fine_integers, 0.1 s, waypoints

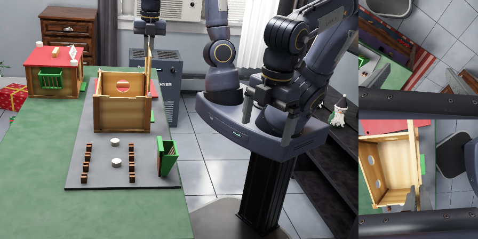R 349 -270 270, 0 0 -100, -87 49 0, 6. L 419 343 274, 0 0 -100, 0 100 0, 110. Base. Camera 1052 793 660, -57 -69 -45, -80 60 8
34915,-27019,26973,-15882,27057,-5,557,41885,34293,27369,-3,-31397,3,11000,0,0,0

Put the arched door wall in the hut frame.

34961,-27031,26104,-15697,27174,59,0,41929,34219,27378,-2,-31406,-1,11000,16,-95,6
